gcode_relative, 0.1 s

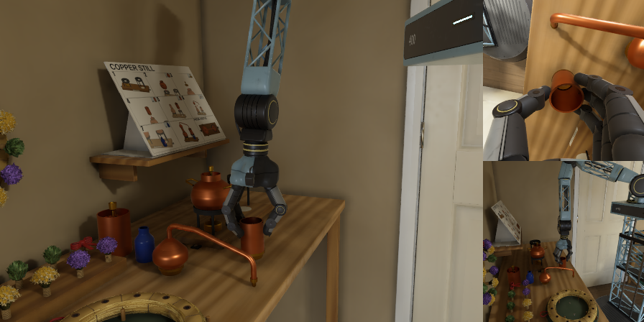R 466 -274 894, 4 0 -100, 100 -8 4, 51, tips 0 -34 175, 30 27 177, 0 40 178, -30 23 176. Camera 366 659 1227, 13 -97 -18, -99 -13 -2

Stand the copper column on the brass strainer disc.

G91 G1 X2.5 Y-2.8 Z11.8 A0.1 B0.6 C0.5 S36.0
